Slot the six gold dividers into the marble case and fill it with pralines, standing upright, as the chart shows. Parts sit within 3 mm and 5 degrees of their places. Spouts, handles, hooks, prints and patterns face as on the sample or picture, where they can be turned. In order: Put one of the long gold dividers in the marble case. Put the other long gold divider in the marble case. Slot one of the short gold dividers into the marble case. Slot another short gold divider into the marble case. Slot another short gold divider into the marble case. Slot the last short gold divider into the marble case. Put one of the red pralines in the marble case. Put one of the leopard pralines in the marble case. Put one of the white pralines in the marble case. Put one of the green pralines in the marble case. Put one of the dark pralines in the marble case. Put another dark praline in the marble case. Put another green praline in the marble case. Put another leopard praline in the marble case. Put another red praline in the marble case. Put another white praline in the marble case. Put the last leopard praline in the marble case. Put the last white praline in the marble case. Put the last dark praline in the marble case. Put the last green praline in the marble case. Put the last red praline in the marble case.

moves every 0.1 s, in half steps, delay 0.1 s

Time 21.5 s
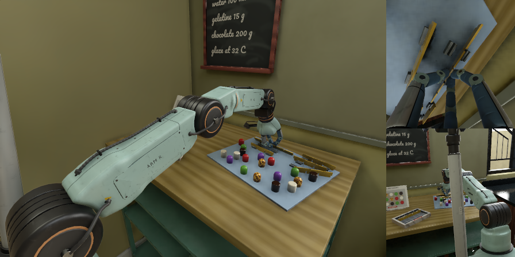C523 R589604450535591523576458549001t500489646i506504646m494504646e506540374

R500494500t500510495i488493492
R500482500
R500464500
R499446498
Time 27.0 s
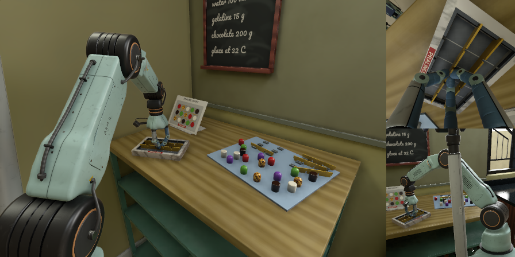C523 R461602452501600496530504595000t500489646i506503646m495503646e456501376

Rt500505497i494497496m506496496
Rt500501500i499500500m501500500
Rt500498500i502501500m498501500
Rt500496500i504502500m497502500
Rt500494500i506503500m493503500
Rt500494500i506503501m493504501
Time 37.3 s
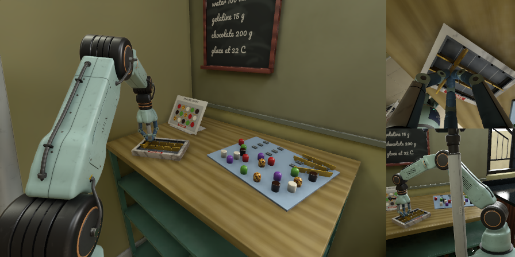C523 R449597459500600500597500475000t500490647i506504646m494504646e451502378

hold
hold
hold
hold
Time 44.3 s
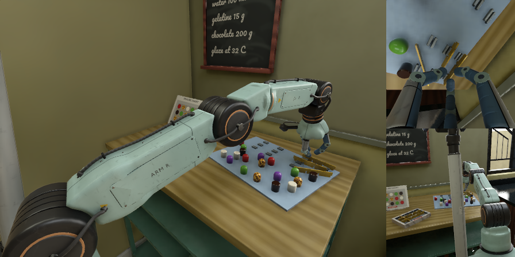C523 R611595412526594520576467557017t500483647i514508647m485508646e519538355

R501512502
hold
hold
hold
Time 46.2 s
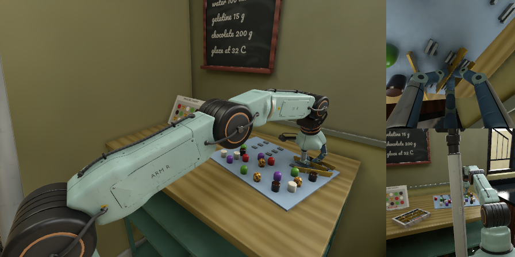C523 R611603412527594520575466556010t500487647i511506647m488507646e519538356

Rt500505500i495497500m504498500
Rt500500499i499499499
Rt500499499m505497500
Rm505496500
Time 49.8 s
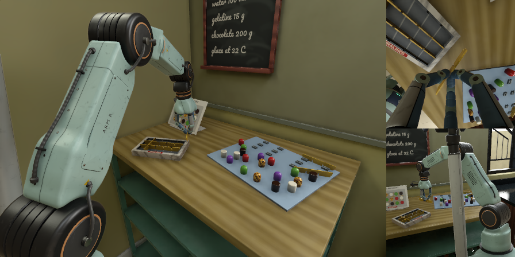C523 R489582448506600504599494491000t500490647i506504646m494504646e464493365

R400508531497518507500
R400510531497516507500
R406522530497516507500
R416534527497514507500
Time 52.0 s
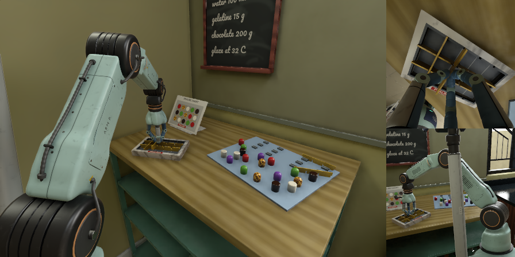C523 R458598457496600501596504474000t500490647i506504646m494504646e456501376

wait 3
Rt500505497i493496496m506496496
R503500500t500501500i499500500m501500500
Rt500498500i502501500m498501500
Rt500496500i504502500m497502500
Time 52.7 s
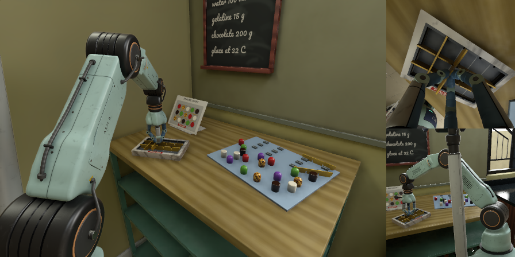C523 R458598457496600501596504474001t500489647i506505646m494504647e456501376

Rt500493499i506503499m493503499
Ri506503501m493503500
Rt500498500i505502501
hold
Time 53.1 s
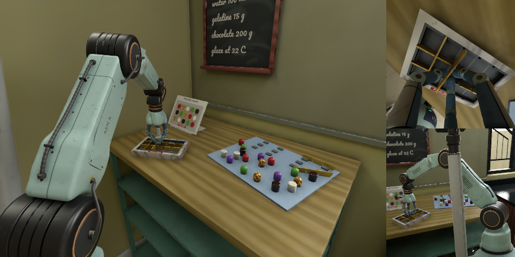C523 R458598457496600501596504474014t500483646i511507646m488507646e456501376

R497494500
R497482500500500497500
R494478502499502496500
R485482503497502495500
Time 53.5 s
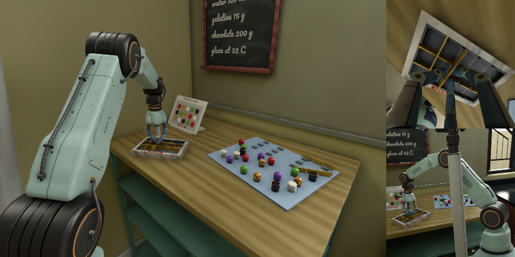C523 R458597457497600502596503474017t500483647i514508647m486508647e456500375

R483492504
R488498504499500498500
R496508501
R498516501
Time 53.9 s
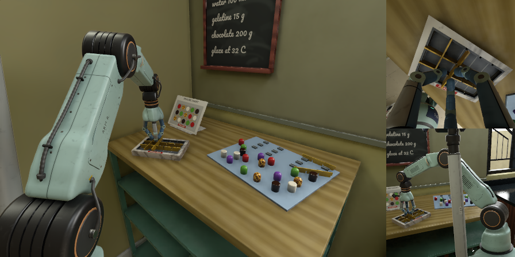C523 R455594458500600500596500473017t500483647i514508647m485508647e454500376

R500520500
R502518499
R502516499
R501512502i501501500
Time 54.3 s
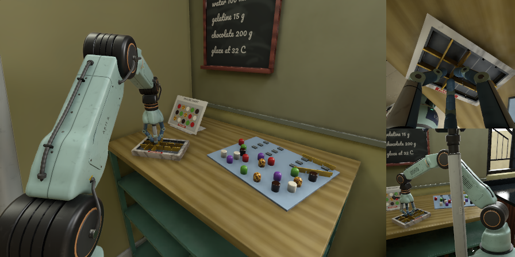C523 R455598457500600500596500473017t500483647i514508646m485508647e454501377

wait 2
R500504500
Ri501501501
hold
Rm499501501
hold
R500496500t500498500i503502501m497502501
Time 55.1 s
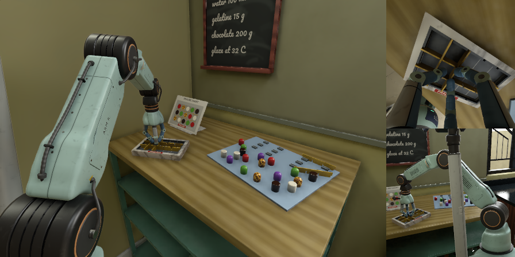C523 R455599457500600500596500473017t500483647i514508646m486508646e454501377

R500482500i504503501m496502501
R512462496502498499500i502501500m497501500
R533442491502494496500m499500500
R559440483502490496500m501500500
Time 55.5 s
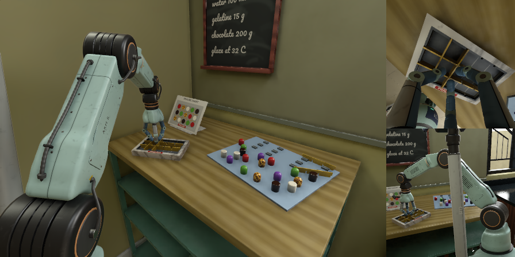C523 R456595457500600500596500474023t500481647i517510647m483510647e454500376

R582454477504488495500
R598472472504486492500
R604482471503484490500
R604490471503484490500
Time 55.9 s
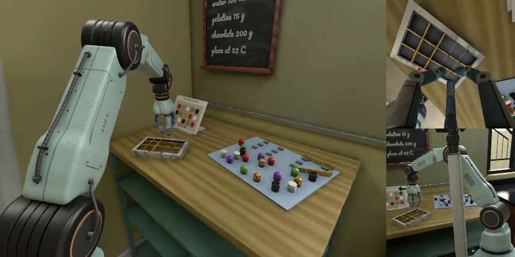C523 R473585453504600504598497482022t500481647i517510647m483510647e460494368

R602496472503484490500
R601500470503484490500
R606502469503484490500
R604500471503484490500
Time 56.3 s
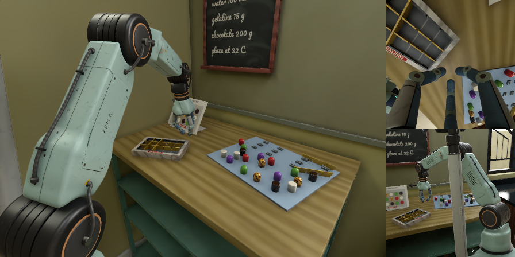C523 R496583447510599507599491494022t500481647i517510647m484510647e466492363

R602498472502484489500
R602500472502486489500
R602500472502486489500
R602500472502484489500
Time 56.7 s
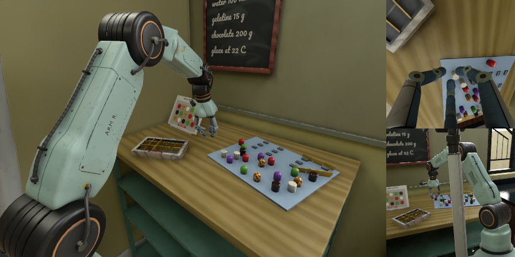C523 R523583440516598511598483507022t500481647i517510647m484510647e475493360

R602500472502484489500
R604500471502484489500
R604500471502484489500
R606500469502486489500
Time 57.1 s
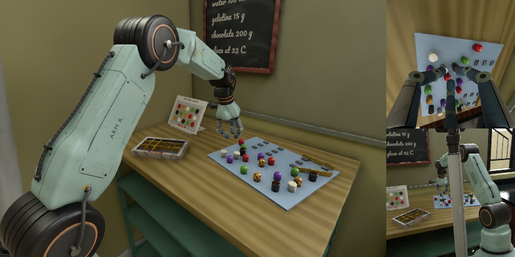C523 R546583434522596516595475519022t500481647i517510647m484510647e483496358

R604500471502486489500
R601500470499484488500
R601500470499486488500
R606502469501486487500
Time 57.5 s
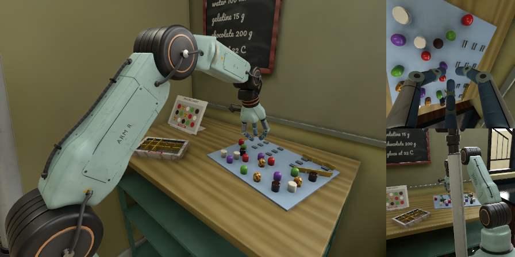C523 R566583429526595519591469528022t500481647i517510647m484510647e490501357

R602502472502484489500
R602500472501484487500
R604502471499486488500
R605506472499486488500
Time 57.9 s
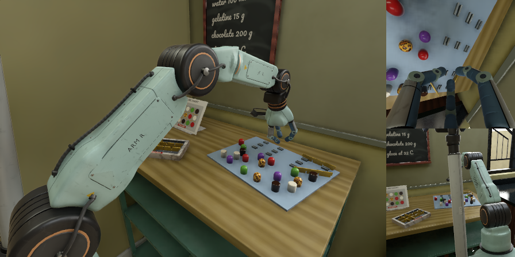C523 R589584423532592523584462538022t500481647i517510647m484510647e501509356

R602512472501486487500
R598522472501488487500
R589534477499488488500
R565542484499492491500
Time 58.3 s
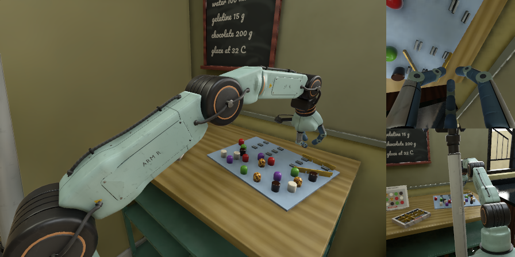C523 R614587416537589526575455548022t500481647i517510647m484510647e518533355

R534540493501496494500
R512530499
R503516500
R502508499
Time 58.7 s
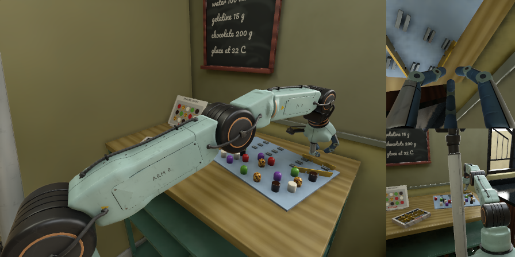C523 R621595415539588528572453550022t500481647i517510647m484510647e521540355

hold
hold
hold
hold
hold
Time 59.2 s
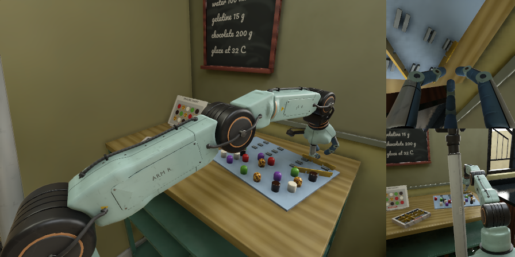C523 R621596415539588528572452550022t500481647i517510647m484510647e520540355

R500504500500504500500
R498510501498508501500
R498518501498508501500
R500524500500508500500
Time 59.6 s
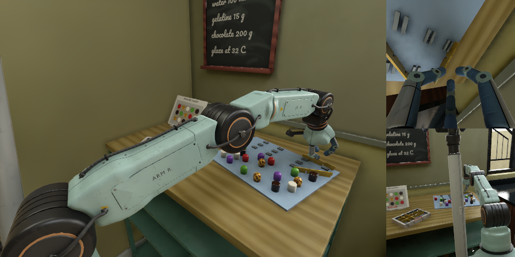C523 R621598415540588525575453547022t500481647i517510647m484510647e520541355

R500524500
R498522501500502500500
R500518500
R500510500
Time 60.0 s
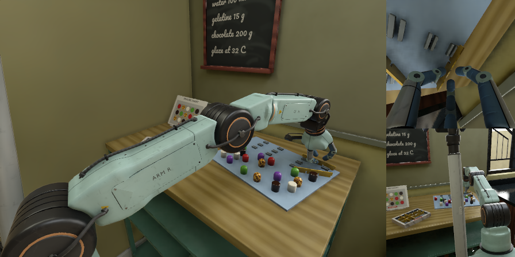C523 R620602415540588524576453545022t500481647i517510647m484510647e520541356

hold
hold
Rt500505500i495497500m505497500
hold
Rt500505500i495497500m505497500
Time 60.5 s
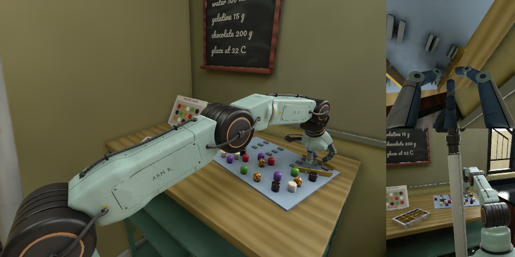C523 R621603415540588524576453545020t500482647i516509647m484509647e520541356

Rt500505500i495497500m505497500
Rt500505500i495497500m505497500
Rt500505500i495497500m505497500
Rt500500499i499499499m506496499
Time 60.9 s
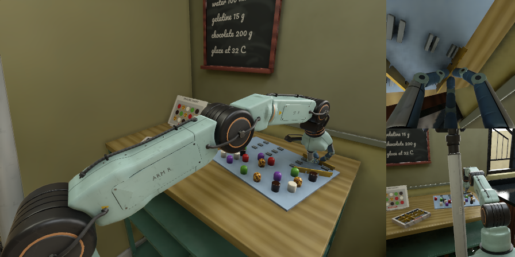C523 R621603414540588524576453545007t500488647i510506647m490506647e520541356

Rt500503498i496497497m504497497
Rt500508496i491494494m508494494
Rt500513494i487492492m510493492
R500498500m511492493
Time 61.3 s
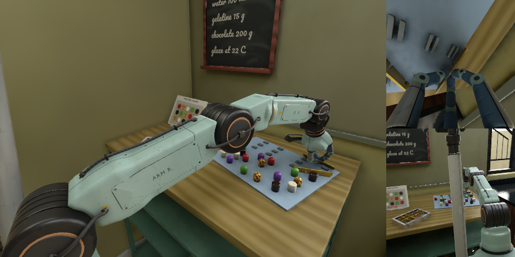C523 R621603414540588524576453545002t500489647i508505646m494504646e520541356

R500488500i489492493m511492493
R500476500
R500458500t500511494
R496442501m510492493
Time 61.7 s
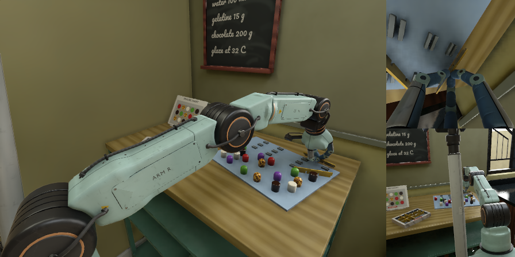C523 R620600415540588524576453545001t500490646i507504646m494504646e520540356

R470434509501504504500
R441436517500508507500
R416450523500512510500
R402470525501514512500
